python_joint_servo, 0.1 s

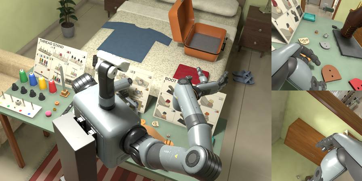R joints 7 125 31 139 -135 58 10, 506 -152 711, 80 60 4, 60 -80 -2, 96, tips 17 -13 122, 29 106 123, 6 107 125, -18 107 121. L joints 19 30 -5 50 83 -90 -45, 436 299 46, -59 -45 -67, -70 70 13, 25, tips 17 -17 123, 26 -75 125, 6 -44 75, -13 -40 67. Torso joints 829. Base. Camera -402 -667 1498, 49 54 -69, 78 -63 6
right.servo_j([0.118, 2.183, 0.547, 2.430, -2.349, 1.006, 0.169])
right.gripper.move(0.096)
right.move_thumb(0.017, -0.013, 0.122)
right.move_index(0.029, 0.106, 0.123)
right.move_middle(0.006, 0.107, 0.125)
right.move_ring(-0.018, 0.107, 0.121)
left.servo_j([0.335, 0.531, -0.094, 0.880, 1.451, -1.563, -0.787])
left.gripper.move(0.025)
left.move_thumb(0.017, -0.017, 0.123)
left.move_index(0.026, -0.075, 0.125)
left.move_middle(0.006, -0.044, 0.075)
left.move_ring(-0.013, -0.040, 0.067)
torso.move(0.829)
base.move(0.000, 0.000, 0.000)

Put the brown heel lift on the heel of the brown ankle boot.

left.servo_j([0.339, 0.530, -0.095, 0.872, 1.451, -1.562, -0.789])
left.gripper.move(0.026)
